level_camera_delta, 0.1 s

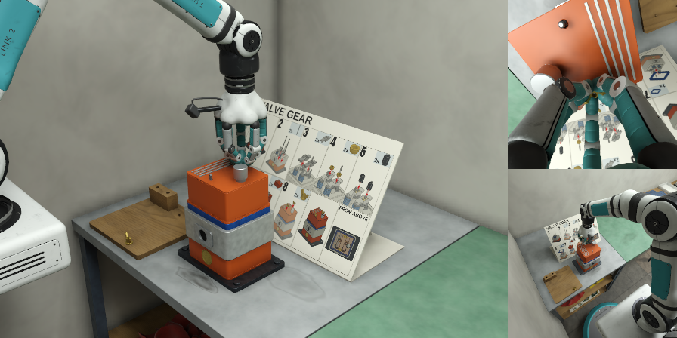R -33 526 1183, 0 100 0, 56 0 83, 10, tips 0 -8 146, 10 -4 147, 9 13 147, -9 12 147, -11 -4 146. Base. Camera 755, -1 42 91, 100 1 0

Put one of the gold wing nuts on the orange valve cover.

R501500500500500500498t500499500i502501500m501500500l498500500 B500500500
